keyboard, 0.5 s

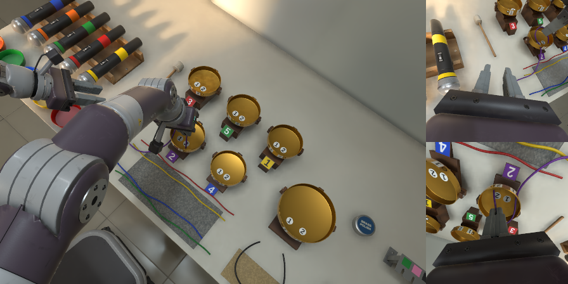R -9 664 323, 26 96 14, -95 22 23, 3. L -251 640 402, 71 65 27, 36 -1 -93, 30. Camera 749, 9 91 40, 100 -10 0

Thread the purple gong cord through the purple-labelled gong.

R> a1 r4 w2 x3
